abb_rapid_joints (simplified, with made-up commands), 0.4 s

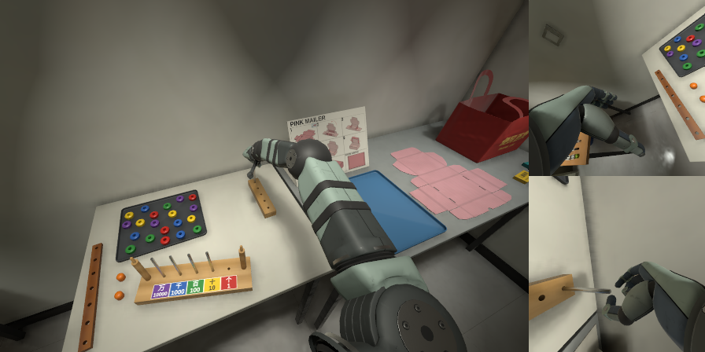R joints 104 27 13 48 10 -4 -54, 706 -465 140, 14 -44 -89, 99 13 9, 10, tips 14 24 90, 14 55 92, 5 37 62, -9 34 55. L joints 156 30 17 108 35 -7 -19, 541 288 308, 0 1 -100, -99 -13 0, 81, tips 13 10 103, 18 -89 104, 3 -89 105, -11 -90 102. Torso joints 730. Base. Head -38 42. Camera 121 -52 710, 58 -46 -67, -62 -78 0
T_ROB_R: MoveAbsJ [103.7,27.3,13.1,48.3,10.1,-4.2,-53.7], v10, fine, tool0;
T_ROB_R: g_MoveTo 9.6;
T_ROB_R: Set_thumb [14.2,23.8,90.2];
T_ROB_R: Set_index [14.4,55.2,92.0];
T_ROB_R: Set_middle [5.4,36.7,62.2];
T_ROB_R: Set_ring [-8.6,33.5,55.1];
T_ROB_L: MoveAbsJ [155.8,30.4,17.4,108.3,34.6,-7.1,-18.9], v10, fine, tool0;
T_ROB_L: g_MoveTo 80.6;
T_ROB_L: Set_thumb [12.6,10.3,103.3];
T_ROB_L: Set_index [17.8,-89.0,104.3];
T_ROB_L: Set_middle [3.4,-89.5,105.3];
T_ROB_L: Set_ring [-10.6,-90.1,102.1];
Set_torso [730.3];
Set_base [0.0,0.0,0.0];
Set_head [-38.4,41.8];

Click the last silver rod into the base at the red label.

T_ROB_R: MoveAbsJ [100.7,26.9,13.4,46.3,9.1,-3.5,-53.2], v50, fine, tool0;
T_ROB_R: g_MoveTo 2.8;
T_ROB_R: Set_thumb [14.7,28.3,90.7];
T_ROB_R: Set_index [15.0,49.2,91.8];
T_ROB_R: Set_middle [5.4,36.9,61.5];
T_ROB_R: Set_ring [-8.6,33.3,54.6];
T_ROB_L: MoveAbsJ [155.9,30.5,17.4,108.4,34.7,-7.1,-18.9], v10, fine, tool0;
Set_base [0.0,0.2,0.0];
